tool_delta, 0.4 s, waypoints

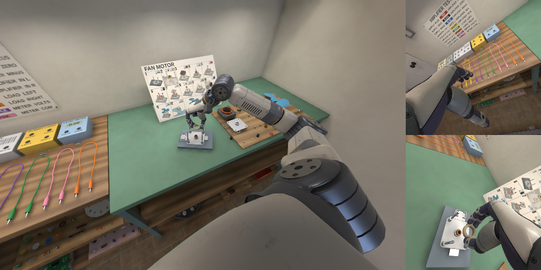R -32 425 463, 1 100 0, -93 1 36, 27, tips 15 20 124, 24 63 126, 6 62 126, -10 42 56, -22 41 51. L -518 226 -49, 0 100 0, 59 0 -81, 96, tips 15 12 123, 21 -106 124, 4 -106 125, -13 -107 122, -28 -104 102. Base. Camera 530, 0 73 69, 100 0 0

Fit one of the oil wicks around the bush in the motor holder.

R505502550500501498485t501510499i499495499m500495498r500500500l501499500 L501500500 B500500500
